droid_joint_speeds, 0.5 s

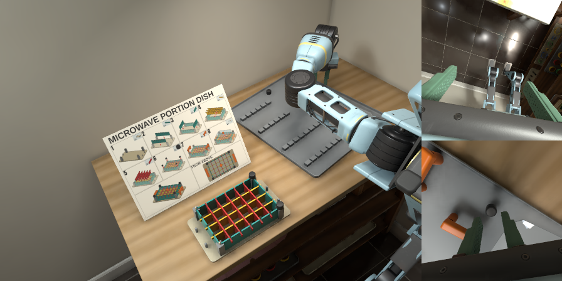R joints 146 88 59 72 -90 -96 -26, -222 -717 61, 0 1 -100, -72 69 1, 32. L joints 156 46 -89 116 -56 102 -106, 386 193 248, 0 0 -100, 0 -100 0, 110. Torso joints 350. Base. Camera 736 -4 905, -35 -62 -70, -80 59 -13

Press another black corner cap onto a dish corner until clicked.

[0.00, 0.00, 0.01, 0.00, 0.00, 0.01, 0.00, 0.71, 0.00, 0.00, 0.00, 0.00, 0.00, 0.00, 0.00, 0.00, 0.000, 0.000, 0.000, 0.000]
